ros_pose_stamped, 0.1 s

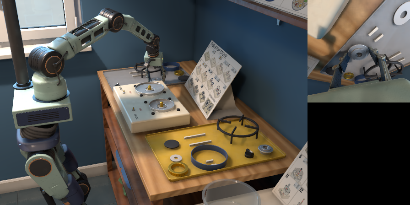R 624 449 864, 18 29 -94, -86 51 0, 73. Base. Camera 47 -1409 1667, 26 86 -44, 96 -29 -1
pose: {position: {x: 0.6237, y: 0.4486, z: 0.8638}, orientation: {x: -0.489, y: 0.854, z: 0.085, w: 0.152}}
gripper: {position: 0.0732}
base: {forward: 0.0000, left: 0.0000, turn_left: 0.000}

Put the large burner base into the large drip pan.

pose: {position: {x: 0.6236, y: 0.4486, z: 0.8638}, orientation: {x: -0.489, y: 0.854, z: 0.085, w: 0.152}}
gripper: {position: 0.0629}
base: {forward: 0.0000, left: -0.0002, turn_left: 0.000}
